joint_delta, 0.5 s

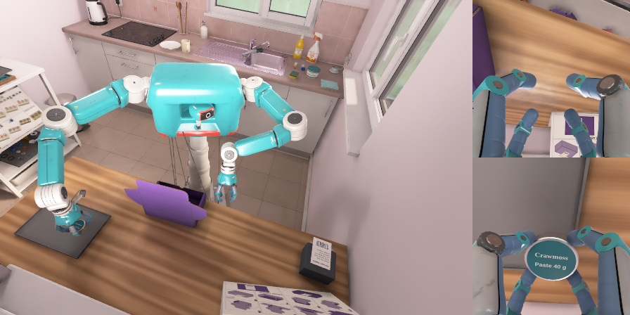R joints 66 67 -79 67 96 -73 -10, 519 -488 945, -1 -1 -100, 93 38 -1, 50, tips 0 -31 123, 31 0 122, 0 32 122, -32 0 123. L joints 86 42 -93 114 58 -68 46, 459 105 979, 42 -6 -91, -54 79 -29, 47, tips 0 30 123, 30 0 123, 0 -31 123, -31 0 123. Torso joints 534. Base. Camera 1027 -20 1840, -67 17 -72, 15 98 10

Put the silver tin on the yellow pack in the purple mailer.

R518618483855451512752485t500509497i486500496m500484495r515500495 L502500499500501500501499t500500499i500500499m500501499r500500500 B500500500
